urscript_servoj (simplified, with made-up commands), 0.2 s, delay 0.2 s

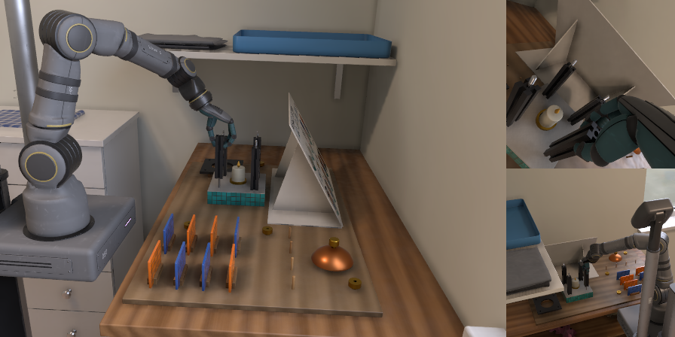R joints -5 7 48 111 -43 48 75, 384 291 983, -2 1 -100, 100 4 -2, 16, tips 13 24 104, 20 53 105, 5 53 104. Torso joints 495. Base. Camera 544 -898 1344, -5 94 -34, 100 7 3
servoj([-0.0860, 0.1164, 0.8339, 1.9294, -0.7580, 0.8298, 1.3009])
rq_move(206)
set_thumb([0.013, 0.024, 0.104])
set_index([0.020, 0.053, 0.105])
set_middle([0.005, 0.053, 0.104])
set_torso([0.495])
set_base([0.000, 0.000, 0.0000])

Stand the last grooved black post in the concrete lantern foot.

servoj([-0.0804, 0.1771, 0.8563, 1.9852, -0.8833, 0.7871, 1.4301])
rq_move(252)
set_thumb([0.014, 0.041, 0.098])
set_index([0.019, 0.044, 0.102])
set_middle([0.005, 0.046, 0.102])
set_base([0.000, 0.000, -0.0001])
